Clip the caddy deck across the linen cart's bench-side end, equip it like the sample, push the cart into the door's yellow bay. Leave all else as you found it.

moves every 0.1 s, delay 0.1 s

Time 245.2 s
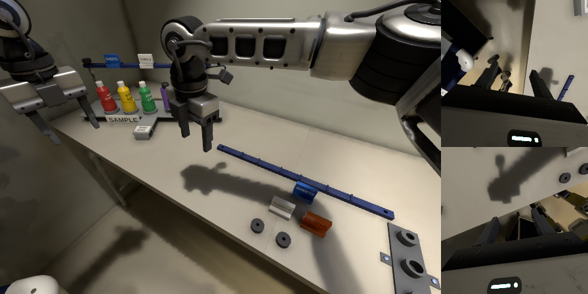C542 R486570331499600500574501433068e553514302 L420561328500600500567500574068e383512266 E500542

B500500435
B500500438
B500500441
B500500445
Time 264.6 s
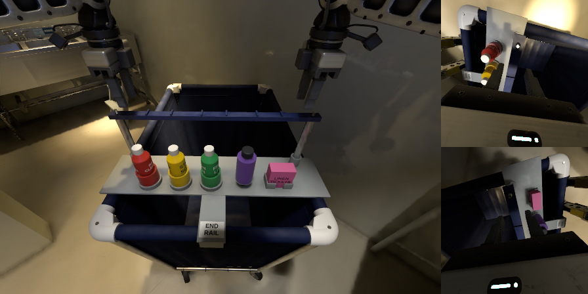C542 R555554352500600500498500400044e593510292 L440554355500600500503500600045e408507290 E500542

B500500480
R501500500 L501500500 B500500474
B500500469
B500500465
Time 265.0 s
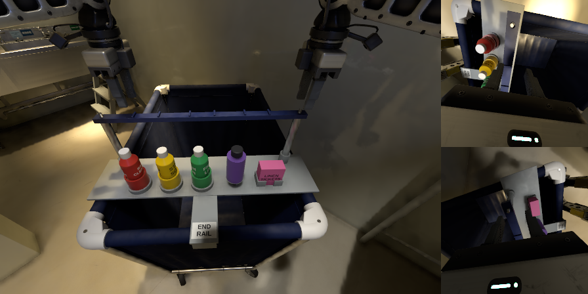C542 R555554352500600500498500400044e592510293 L440555355500600500502500600045e407507289 E500542

B500500460
B500500455
B500500451
R501500500 L501500501 B500500447
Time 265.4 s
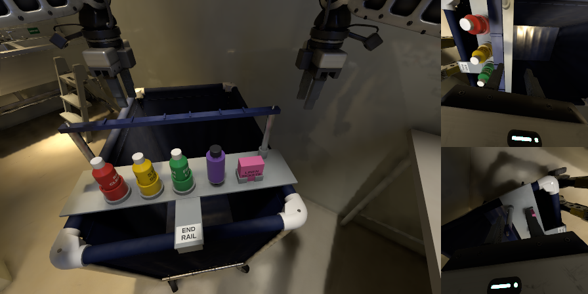C542 R555554352500600500498500400044e592510293 L440555355500600500503500600045e407507288 E500542

B500500443
B500500439
B500500436
R500500499 B500500433
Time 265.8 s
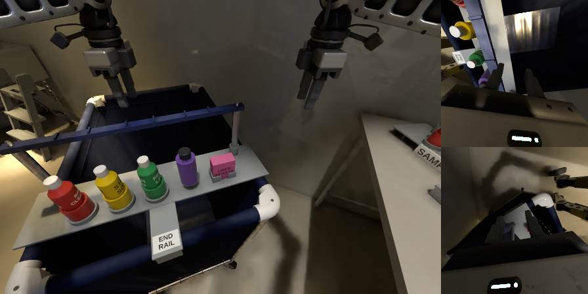C542 R555554352500600500498500400044e591510294 L440555355500600500503500600045e407507288 E500542

B500500429
R501500500 L501499500 B500500426
B500500424
B500500422
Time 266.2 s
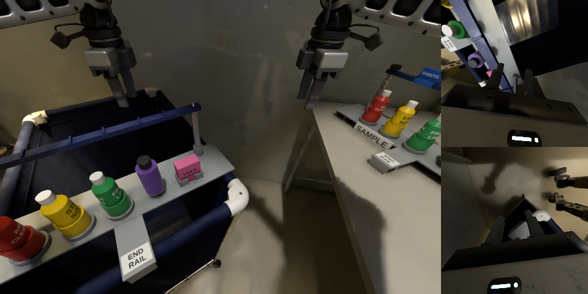C543 R555554352500600500497500400044e591510294 L440554355500600500503500600045e407507288 E500542

B500500420
B500500418
B500500417
B500500416
